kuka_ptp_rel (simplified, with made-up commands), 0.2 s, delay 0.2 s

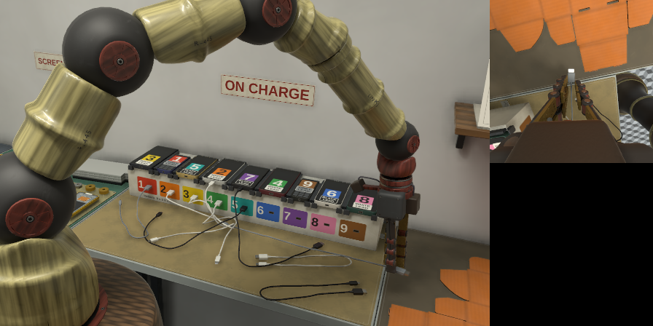R joints 49 34 31 69 -9 42 66, 466 -544 82, -4 -12 -99, -95 31 0, 15. Torso joints 268. Base. Camera -448 -409 682, 89 20 -40, 23 -97 3

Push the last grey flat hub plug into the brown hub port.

PTP_REL {A1 1.75, A2 2.09, A3 -1.28, A4 -2.44, A5 0.39, A6 1.43, A7 -1.38}
GRIP(0.0)
